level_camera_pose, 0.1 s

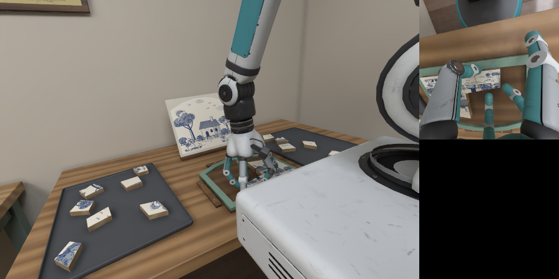R 91 301 470, 13 99 -4, -78 12 61, 56, tips 0 -35 146, 95 -31 142, 20 29 146, -22 30 147, -96 -31 142. Base. Camera 341, -3 34 94, 100 9 0
R523575368513599496422512561056t500500500i500500500m500500500r500500500l500500500 B500500500

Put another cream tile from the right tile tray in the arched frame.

R524570372512599496419512557060t500497500i515495490m501501500r499501499l487496491
